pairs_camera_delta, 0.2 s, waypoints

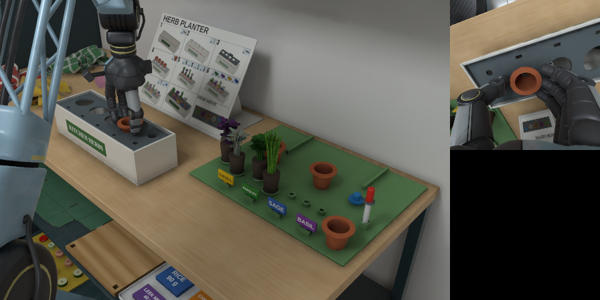R -244 -78 1184, -3 85 53, -43 -49 76, 61, tips 0 -41 176, 30 37 178, 0 43 178, -30 37 178. Base. Camera 662, 0 -86 -51

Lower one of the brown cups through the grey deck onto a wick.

position x=+0 y=+0 z=+0 grip=+1 thumb thumb_x=+0 thumb_y=-1 thumb_z=+0 index index_x=+0 index_y=+1 index_z=+0 middle middle_x=+0 middle_y=+1 middle_z=+0 ring ring_x=+0 ring_y=+2 ring_z=+0
